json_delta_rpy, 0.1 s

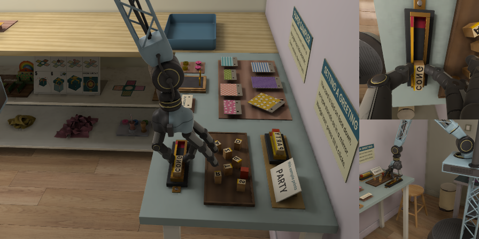R 633 140 43, 9 -1 -100, 98 -20 9, 18, tips 0 -22 176, 30 105 171, 0 19 178, -30 106 171. Base. Camera 570 -680 731, 7 82 -56, 99 -10 -3

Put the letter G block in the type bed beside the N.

{"arm": {"grip": 0.14, "thumb": {"thumb_x": 0.0, "thumb_y": -1.7, "thumb_z": 0.1}, "middle": {"middle_x": 0.0, "middle_y": 2.0, "middle_z": 0.3}}}
